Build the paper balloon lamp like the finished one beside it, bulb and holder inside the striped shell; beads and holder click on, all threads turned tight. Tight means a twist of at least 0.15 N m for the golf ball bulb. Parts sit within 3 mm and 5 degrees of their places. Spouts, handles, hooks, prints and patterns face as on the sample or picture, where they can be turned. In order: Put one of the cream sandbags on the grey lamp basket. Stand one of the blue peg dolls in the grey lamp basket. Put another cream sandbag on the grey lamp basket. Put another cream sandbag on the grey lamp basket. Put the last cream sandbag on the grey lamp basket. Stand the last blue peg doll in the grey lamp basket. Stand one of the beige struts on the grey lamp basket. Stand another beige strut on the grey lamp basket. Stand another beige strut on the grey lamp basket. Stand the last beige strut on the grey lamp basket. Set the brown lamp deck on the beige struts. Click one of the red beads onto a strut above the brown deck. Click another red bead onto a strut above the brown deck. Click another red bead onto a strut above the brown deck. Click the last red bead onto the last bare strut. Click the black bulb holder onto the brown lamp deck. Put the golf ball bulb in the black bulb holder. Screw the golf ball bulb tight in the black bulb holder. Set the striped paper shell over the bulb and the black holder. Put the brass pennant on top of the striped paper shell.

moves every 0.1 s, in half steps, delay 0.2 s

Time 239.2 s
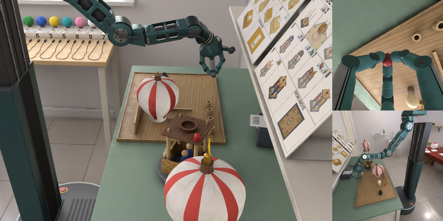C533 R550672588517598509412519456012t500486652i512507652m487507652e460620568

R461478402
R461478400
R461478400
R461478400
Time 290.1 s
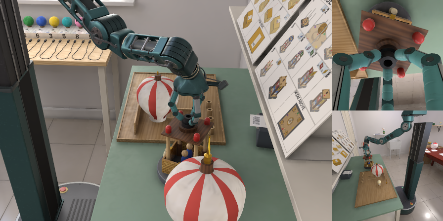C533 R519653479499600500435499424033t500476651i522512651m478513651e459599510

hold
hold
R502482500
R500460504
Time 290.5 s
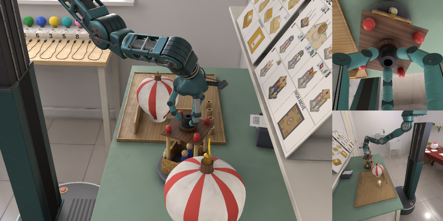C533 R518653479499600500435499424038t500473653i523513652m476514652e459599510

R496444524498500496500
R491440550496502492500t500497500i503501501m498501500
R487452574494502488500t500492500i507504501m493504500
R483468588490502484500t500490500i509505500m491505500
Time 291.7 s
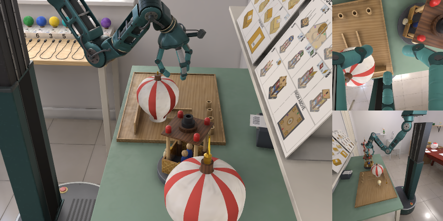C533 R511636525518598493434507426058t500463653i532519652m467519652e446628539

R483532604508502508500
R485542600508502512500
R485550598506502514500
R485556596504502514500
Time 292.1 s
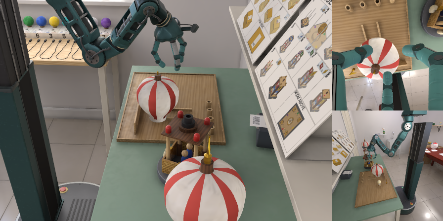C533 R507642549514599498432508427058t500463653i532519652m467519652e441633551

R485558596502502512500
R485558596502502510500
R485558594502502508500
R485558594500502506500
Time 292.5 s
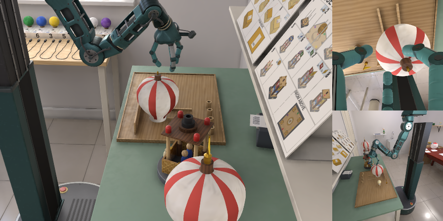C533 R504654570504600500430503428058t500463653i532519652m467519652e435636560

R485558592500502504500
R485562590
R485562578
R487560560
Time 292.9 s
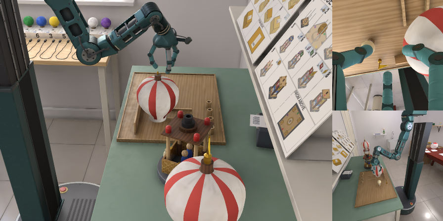C533 R500667590500600499429499430058t500462653i532519652m467519652e429638566

R494552538
R498542518502502500500
R500528506
hold
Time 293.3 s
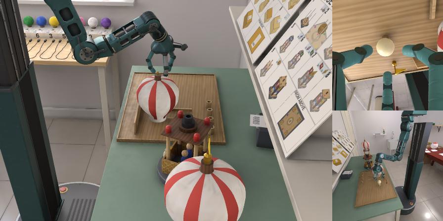C533 R498679602500600500429499430058t500462653i532519652m467519652e426639568

hold
R500498500
hold
R500506500t500502500i498499500m502499500
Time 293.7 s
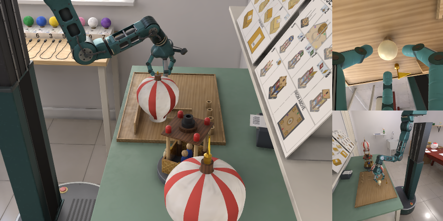C533 R498682602500600500428500430058t500462653i532519652m467519652e425639568

R500518500t500506499i493496499m506496499
R498528500t500502500i498499500m502499500
R498536500t500499500i501501500
R498534500
R498526500m498501500
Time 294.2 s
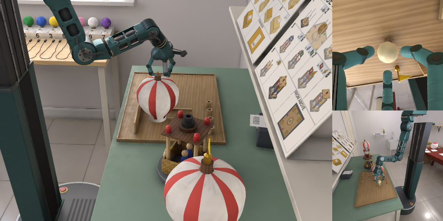C533 R498685602500600500428500430050t500466652i528516652m471517652e424639568

R498516500
hold
R500502500
Rt500503500i498499500m502499500
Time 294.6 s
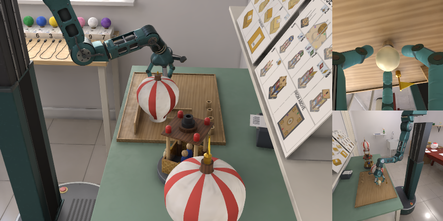C533 R498691602500600500428500430056t500464652i531518652m469518652e423640567

Rt500505500i496498500m504498500
hold
Rt500505500i496498500m504498500
Rt500505500i496498500m504498500
Rt500505500i496498500m504498500
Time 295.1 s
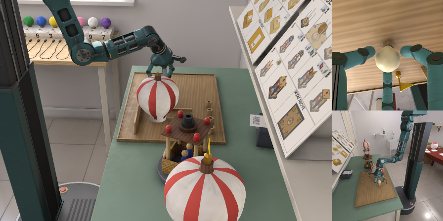C533 R498691602500600500428500430048t500468652i528516652m472516652e423640567

Rt500505500i496498500m504498500
Rt500500501i499499500m504498500
Rt500503499i496498499m503498499
Rt500506497i492495497m507496497
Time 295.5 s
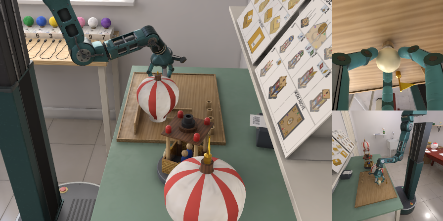C533 R498691602500600500428500430041t500473653i525515653m475515652e423640567

Rt500508496i490494496m509495496
Rt500506498i493496497m507496497
Ri493496497
hold
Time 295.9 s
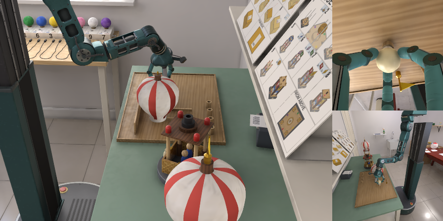C533 R498691602500600500428500430038t500474652i524514652m476514652e423640567

Rm507496497
R500496500t500506498i492495497m508496497
R500482500
R502464498
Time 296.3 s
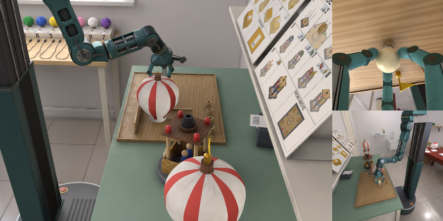C533 R498691602500600500428500430038t500474652i524514652m475514652e423640567

R512444484m508495497
R526432468500498500500t500507498
R543438448i491495497
R557450433m509495497
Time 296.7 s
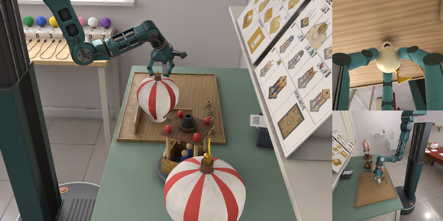C533 R499682600500600500429500430038t500474652i524514652m476514652e427639567

R563458425t500507497
R563462421498498500500
R559464419i490494496m510494496
R553464417500498500500
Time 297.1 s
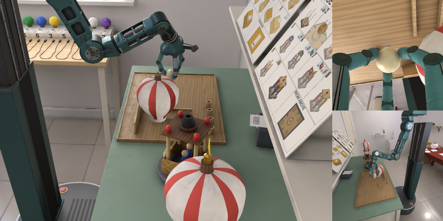C533 R511671585500600500429500429038t500474652i524514652m476514652e439634564

R543462412500498500500t500508497
R533460408
R519460402498498500500
R507462400498496500500
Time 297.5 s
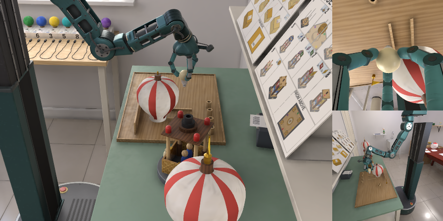C533 R521664569500600500430500428038t500474652i524514652m476514652e447630558

R499462402
R493462402500498500500
R493460402500498500500
R493460402500498500500
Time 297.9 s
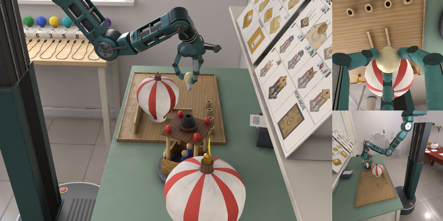C533 R523655545500600500432500427038t500474652i524514652m476514652e454624546

R493462400
R493462400500498500500
R493462402
R493462402498498500500
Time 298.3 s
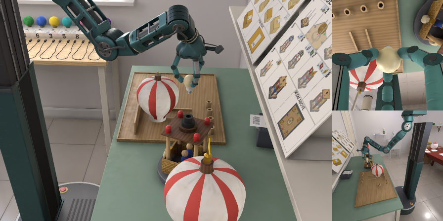C533 R522646523500600500433500426038t500474652i524514652m476514652e457618533

R493462402
R493462402500498502500
R495464402500498502500
R495470406498498500500
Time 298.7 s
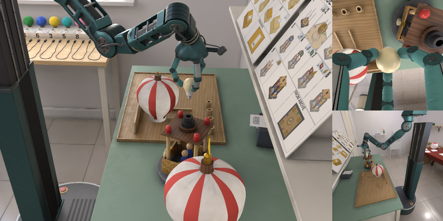C533 R520638502500600500434500425038t500474652i524514652m476514652e460608520

R495486418
R495504436
R496520462
R500526486
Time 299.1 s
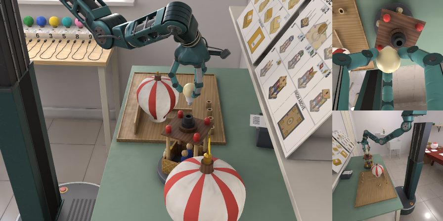C533 R519633484500600500435500424038t500474652i524514652m476514652e460598511

R502518498
hold
R500500502500498500500
hold
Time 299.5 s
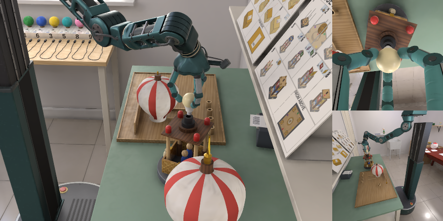C533 R519638479500600499435500424038t500474652i524514652m476514652e460596509

hold
hold
R498502500
R498508498502500502500
R498510498
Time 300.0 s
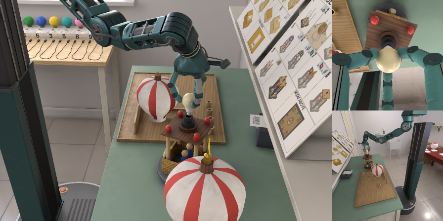C533 R519637479500600500435500424038t500474652i524514652m476514652e460596509

R500508498500502502500
R500510500
R500510502500500500500
R500510502
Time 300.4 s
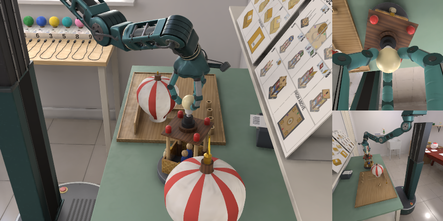C533 R518639479499600500435499424038t500474652i524514652m476514652e460595508

R500508500
R500506500
hold
hold
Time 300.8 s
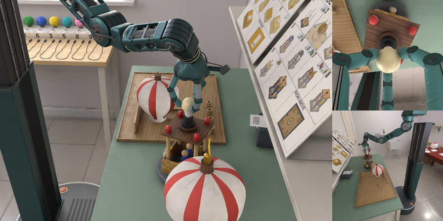C533 R518641479499600500435499424038t500474652i524514652m476514652e460596509

R500504498500532500500t500511496i486492494m514492494
R498506498500566500500i485492493m515491493
R498506500500584500500t500512495
R498506500500592500500i485492494
